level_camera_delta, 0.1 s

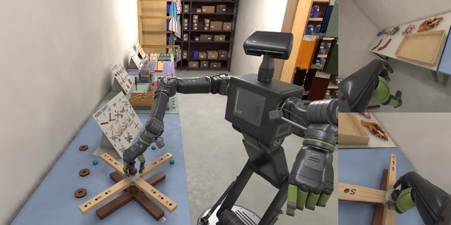R -142 629 744, 0 100 -1, -89 0 -46, 26, tips 15 18 125, 15 75 125, 6 43 72, -10 40 63, -22 40 57. L 292 399 372, 0 100 0, 57 0 82, 38, tips 15 -11 114, 15 -83 115, 6 -43 74, -10 -40 66, -21 -39 59. Base. Camera 772, 1 42 91, 100 -1 0

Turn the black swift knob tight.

R515499506500499500501t500500500i500500500m500500502r500500502l501499502 L500500499500500500501t500500500i500500500m500500499r500501500l500500500 B500500500
